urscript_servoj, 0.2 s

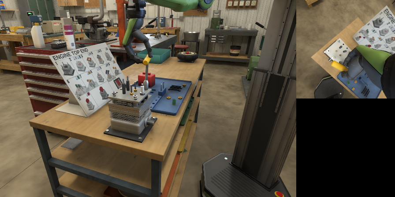R joints 56 3 43 -99 41, 638 -167 1096, -44 39 -81, 58 -56 -59, 21, tips 13 28 123, 20 60 124, 4 67 125, -12 67 122. Torso joints 924. Base. Camera 995 399 1240, -50 -76 -42, -84 55 -1
servoj([0.9757, 0.0449, 0.7497, -1.7248, 0.7141])
rq_move(199)
set_thumb([0.013, 0.028, 0.123])
set_index([0.020, 0.060, 0.124])
set_middle([0.004, 0.067, 0.125])
set_ring([-0.012, 0.067, 0.122])
set_torso([0.924])
set_base([0.000, 0.000, 0.0000])

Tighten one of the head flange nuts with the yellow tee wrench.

servoj([0.9755, 0.0444, 0.7485, -1.7229, 0.7147])
rq_move(203)
set_thumb([0.014, 0.029, 0.124])
set_index([0.021, 0.061, 0.125])
set_middle([0.004, 0.065, 0.125])
set_ring([-0.012, 0.065, 0.122])
set_base([0.000, 0.000, 0.0001])
